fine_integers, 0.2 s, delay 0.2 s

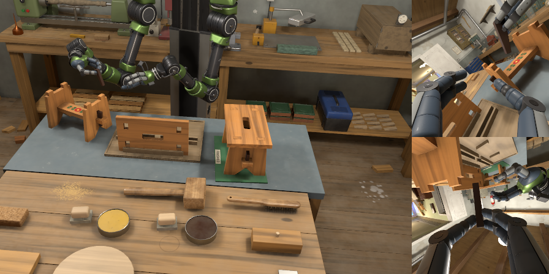R 563 -236 1131, 33 94 -12, -93 34 9, 6, tips 0 -13 144, 12 10 146, -12 10 146. L 546 -98 1083, 87 -50 1, -33 -60 -73, 47, tips 0 33 145, 12 -32 146, -12 -32 146. Base. Camera 1951 661 1882, -80 -21 -57, -28 96 4
56272,-23567,113116,-9676,15131,9723,553,0,-1281,14380,1151,963,14604,-1152,1001,14589,54627,-9785,108284,-16202,12861,-20717,4717,0,3262,14491,1152,-3168,14648,-1151,-3161,14627,0,0,0

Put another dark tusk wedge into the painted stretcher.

59433,-35775,115371,-11750,15533,9332,0,0,1322,12977,1151,-1219,13425,-1151,-1162,13515,59583,-5248,109251,-8204,17836,-18699,4727,0,3304,14479,1151,-3151,14640,-1152,-3146,14618,-4,1,-3
